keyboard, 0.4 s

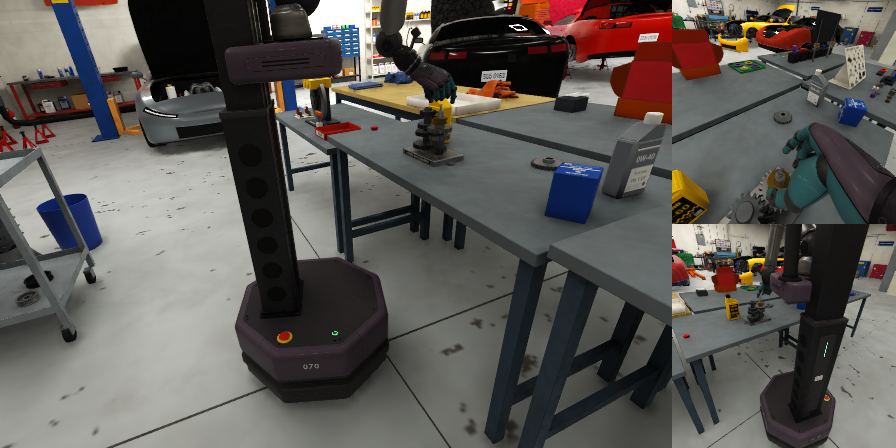R 313 196 1146, 33 85 40, 77 0 -64, 35, tips 15 12 124, 15 81 126, 7 43 72, -10 41 62, -21 40 57. Base. Camera 1059, -3 47 88, 100 7 0

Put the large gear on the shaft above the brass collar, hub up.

> r10 x1 thumb 0 2 0 ring 0 0 3 little 0 0 1
